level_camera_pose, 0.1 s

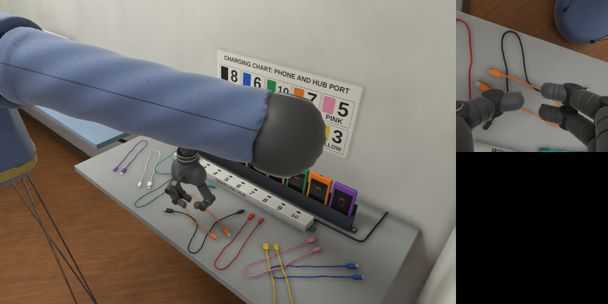R -109 707 787, 0 100 3, -89 -1 45, 18, tips 0 -21 159, 15 19 160, -15 19 160. Base. Camera 1661, 0 54 84, 100 -1 0
R473677447500600503411499545018t500500500i500500500m500500500 B500500500

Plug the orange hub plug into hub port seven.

R478677444502600500439501579018t500501500m500501500
